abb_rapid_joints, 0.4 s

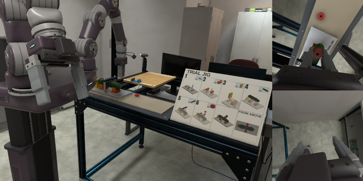R joints 34 -17 21 125 1 23 -23, 337 -374 326, 39 -26 -88, -24 -95 18, 94. L joints 80 31 7 115 2 27 94, 130 545 149, 2 0 -100, -7 -100 0, 30. Torso joints 918. Base. Camera 593 -724 477, -26 92 -31, 96 28 4
T_ROB_R: MoveAbsJ [34.1,-17.4,20.8,125.2,0.5,23.5,-22.8], vmax, fine, tool0;
T_ROB_R: g_MoveTo 94.0;
T_ROB_L: MoveAbsJ [79.6,30.6,7.5,114.7,2.5,26.8,94.2], vmax, fine, tool0;
T_ROB_L: g_MoveTo 30.0;
Set_torso [918.2];
Set_base [0.0,0.0,0.0];

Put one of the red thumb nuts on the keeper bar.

T_ROB_L: MoveAbsJ [93.8,22.9,8.8,122.2,1.2,26.2,95.6], vmax, fine, tool0;
T_ROB_L: g_MoveTo 0.0;
